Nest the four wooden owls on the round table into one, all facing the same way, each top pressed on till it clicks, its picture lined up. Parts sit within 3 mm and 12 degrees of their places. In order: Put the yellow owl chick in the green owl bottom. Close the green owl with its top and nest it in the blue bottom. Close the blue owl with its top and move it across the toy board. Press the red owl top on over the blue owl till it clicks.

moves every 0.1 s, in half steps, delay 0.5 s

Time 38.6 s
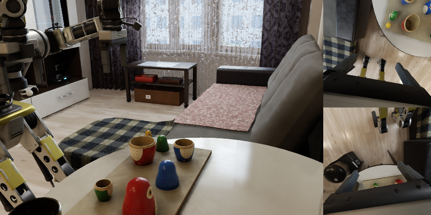C518 R401552453500600500535500593110e344509410 L458550504500600500465500406110e446512573

hold
B505500503
B517500511
B532501521
B546501530
B554502535
R503500501 B557502537
L501500502 B553502535
B544501529
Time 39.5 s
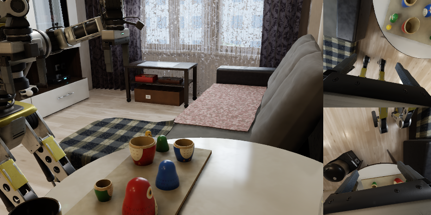C518 R409552453500600500533500595110e354509408 L465550505500600500467500405110e451512574

B530500520
B514500510
R495500498 L495498498 B502500504
B498500502
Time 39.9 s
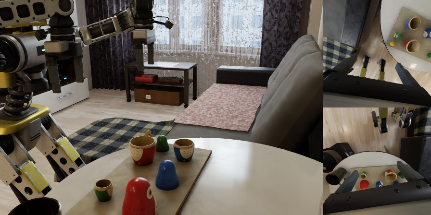C518 R437552453500600500524500597110e381508404 L488550510500600500476500403110e465512577

hold
R503500501
B500500501
B500500502
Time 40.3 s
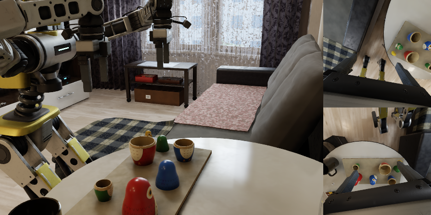C518 R452552454500600500518500598110e403508402 L499550514500600500482500402110e475512580

B501500503
B501500503
B500500504
B500500505
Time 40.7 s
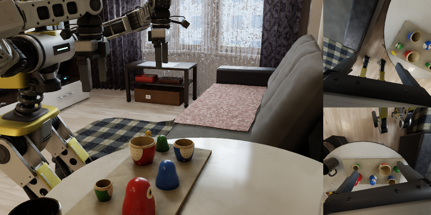C518 R451552454500600500518500598110e402509402 L498550514500600500482500402110e475512580

B500500505
B500500506
B500500506
B500500507
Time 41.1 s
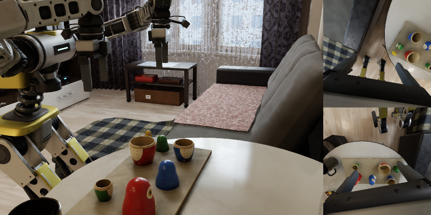C518 R452552455500600500517500598110e404509402 L499550516500600500483500401110e474512581

B500500507
B500500508
B500500508
B500500508
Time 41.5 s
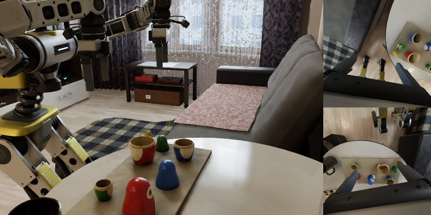C518 R453552456500600500516500599110e406508402 L499550518500600500484500401110e473512583

B500500508
B500500509
B500500509
B500500509
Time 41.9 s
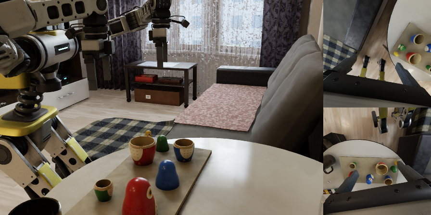C518 R455552458500600500513500599110e409508403 L499550520500600500487500401110e472512585

B500500509
B500500509
B500500509
B500500509
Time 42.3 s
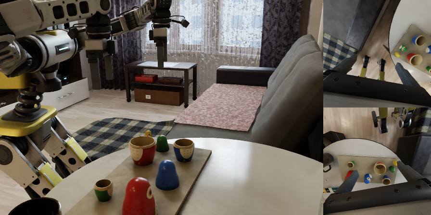C518 R456552460500600500511500599110e412508404 L499550523500600500489500401110e470512587

B500500509
B500500508
B500500508
B500500508
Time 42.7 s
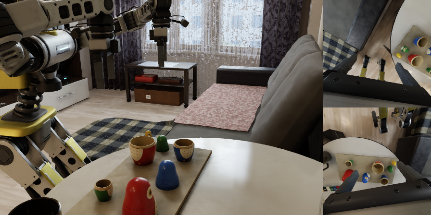C518 R458552462500600500508500600110e415508405 L499550527500600500492500400110e469512590

B500500508
B500500507
B500500506
B500500505
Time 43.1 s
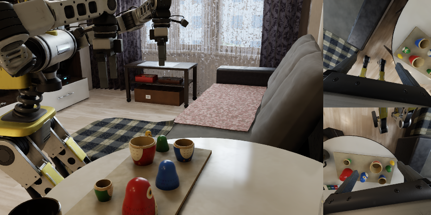C518 R460552464500600500506500600110e418508406 L499550530500600500494500400110e467512592

B500500505
B500500505
B500500504
B500500503
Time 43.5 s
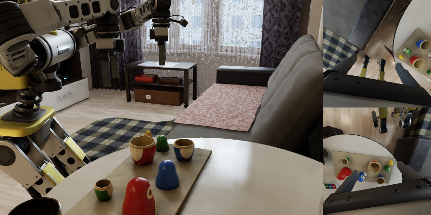C518 R461552465500600500504500600110e420508406 L499550532500600500496500400110e466512593

B500500503
hold
B500500502
hold
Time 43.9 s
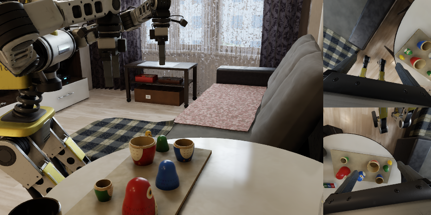C518 R462552467500600500502500600110e423508407 L499550534500600500498500400110e465512595

hold
hold
R508508506500514500460
R516518512500530500460
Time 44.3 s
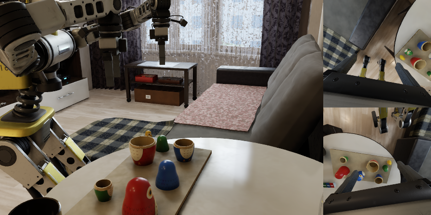C518 R462552467500600500501500600110e423508407 L499550535500600500499500400110e464512596

R526528517500554500460
R531536520500576500472
R531540522500590500500e527488521
R531540522500596500500e528488523
R531538522499598498500e528490523
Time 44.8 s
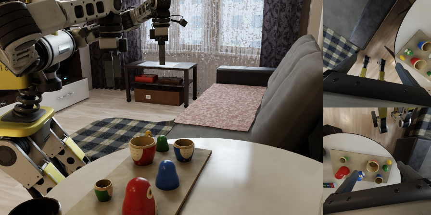C518 R463553468500600500508500600089e425508408 L499550535500600500499500400110e464512596

R530540523499598498500e528492523
R529542521502598499500e526492524
R528544519502598499500
R526544517500598500500
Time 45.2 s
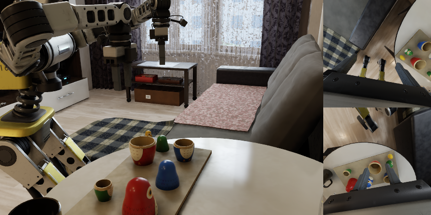C518 R470561472500600500560500580046e431506413 L499550535500600500499500400110e464512596

R524544518500598500500
R524546518499598498500
R521548515499598498500e527500528
R520548513500598500500e524500526
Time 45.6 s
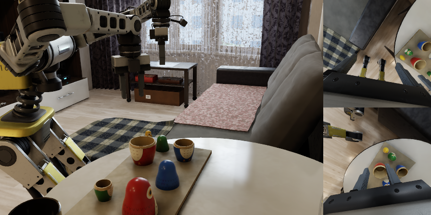C518 R476570477500600500598500520046e437505418 L499550535500600500499500400110e464512596

R518550511500598500500e524504524
R514552511499594498500e522516519
R510550507499588498500e519528507
R506538505502566499500
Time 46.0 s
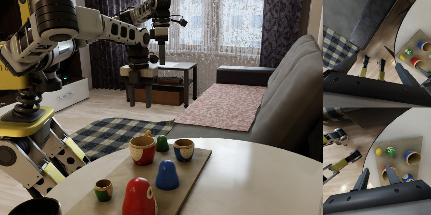C518 R481579480500600500591500459046e442506422 L499550535500600500499500400110e464512596

R502524501502542499500
R501512502500522500500
R500506500
hold
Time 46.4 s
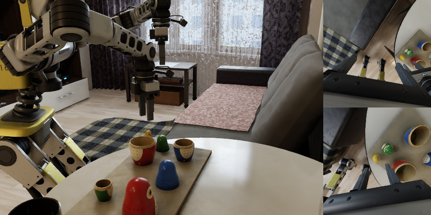C518 R485591483500600499535500406046e448509428 L499550535500600500499500400110e464512596

hold
R500500500
hold
hold
